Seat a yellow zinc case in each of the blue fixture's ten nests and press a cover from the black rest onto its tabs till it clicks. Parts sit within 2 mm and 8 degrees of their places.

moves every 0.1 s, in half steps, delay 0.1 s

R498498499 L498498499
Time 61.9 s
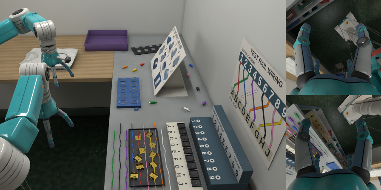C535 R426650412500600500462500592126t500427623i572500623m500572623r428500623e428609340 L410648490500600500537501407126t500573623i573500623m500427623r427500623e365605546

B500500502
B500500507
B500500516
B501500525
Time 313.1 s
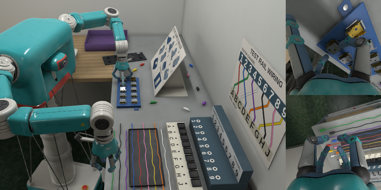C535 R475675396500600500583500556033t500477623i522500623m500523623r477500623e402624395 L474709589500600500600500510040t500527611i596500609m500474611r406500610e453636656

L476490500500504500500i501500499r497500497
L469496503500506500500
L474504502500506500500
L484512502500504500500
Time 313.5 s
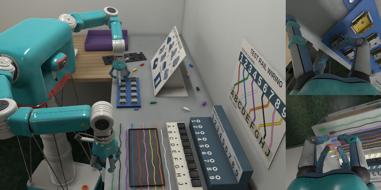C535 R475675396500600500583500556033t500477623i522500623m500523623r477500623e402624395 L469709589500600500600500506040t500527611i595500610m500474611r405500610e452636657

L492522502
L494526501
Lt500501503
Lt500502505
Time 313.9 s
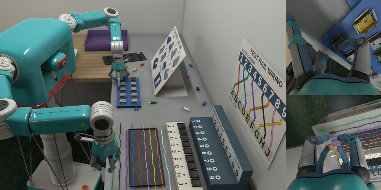C535 R475675396500600500583500556033t500477623i522500623m500523623r477500623e402624395 L470711589502600500600498505038t500525606i595500609m500474611r405500610e452637657

Lt500503506
Lt500503507
L492512502t500504505i501500499r498500499
L492506502t500501504i500500499m500504499r500500499
L492498502t500500503i497500502m500506498r503500502
L493490503t500499502i495500504r505500504
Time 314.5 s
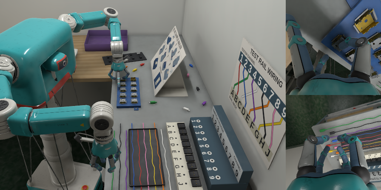C535 R475675396500600500583500556033t500477623i522500623m500523623r477500623e402624395 L469710589502600500600498505037t500526608i594500611m500475610r406500610e452637657

L497484505t500497501i496500503m500504498r505500504
L502478508t500499502i505500496m500497502r498500498
L505478521500506500500i506500495r495500496
L512486547500520500500
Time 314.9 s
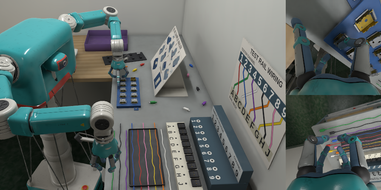C535 R475675396500600500583500556033t500477623i522500623m500523623r477500623e402624395 L469707590500600500600500504033t500524611i590500614m500478610r408500612e450634659

L520492574500532500500i504500496
L526494597500540500500i504500497r499500499
L530496612500544500500
L533498619500544500500
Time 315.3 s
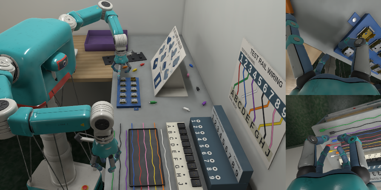C535 R475675396500600500583500556033t500477623i522500623m500523623r477500623e402624395 L474706608500600500598500479036t500525611i595500609m500476611r404500609e438625668

L535498620500546500500
L534498622500548500500
L534498622501550498500
L533498619501550498500
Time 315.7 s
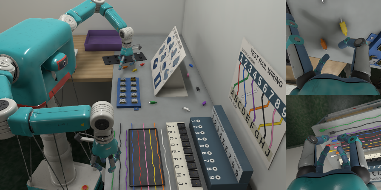C535 R475675396500600500583500556033t500477623i522500623m500523623r477500623e402624395 L481706635499600500585500447036t500525611i596500608m500476611r404500608e428618672

L532498621500548500500
L534496622500548500500
L534496617501546498500
L531498611501544498500e512510496
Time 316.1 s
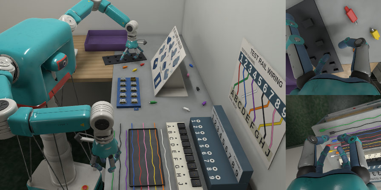C535 R475675396500600500583500556033t500477623i522500623m500523623r477500623e402624395 L489706662499600500560500420036t500525611i596500608m500476611r404500608e426618673

L528502598501540498500
L524504579501534498500
L513512555500524500500
L507514529501512498500
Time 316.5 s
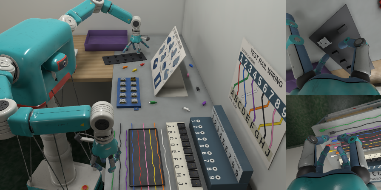C535 R475675396500600500583500556033t500477623i522500623m500523623r477500623e402624395 L494707682500600499537500407036t500525611i596500608m500476611r404500608e430622672

L500512510
L499504502
hold
hold
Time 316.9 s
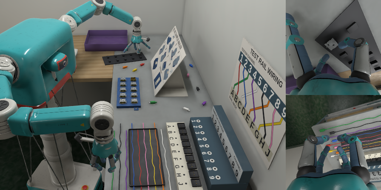C535 R475675396500600500583500556033t500477623i522500623m500523623r477500623e402624395 L495709684500600500534500406036t500525611i596500608m500476611r404500608e430623672

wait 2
L503500499500502500500
L506502499
L506504499
L504502501
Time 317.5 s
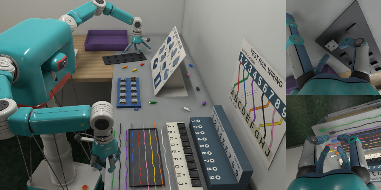C535 R475675396500600500583500556033t500477623i522500623m500523623r477500623e402624395 L496710684500600500533500406036t500525611i596500608m500476611r404500608e432624671

hold
hold
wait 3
L500504500
L499510502
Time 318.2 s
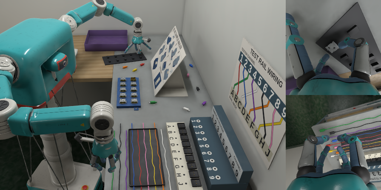C535 R475675396500600500583500556033t500477623i522500623m500523623r477500623e402624395 L496711684500600500533500406036t500525611i596500608m500476611r404500608e432625671

L497512501
L497508501
hold
hold
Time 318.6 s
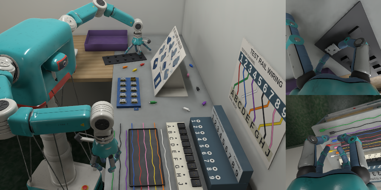C535 R475675396500600500583500556033t500477623i522500623m500523623r477500623e402624395 L496713684500600500533500406036t500525611i596500608m500476611r404500608e433626671

L498498499
hold
Lt500495500m500504500
Lm500505500
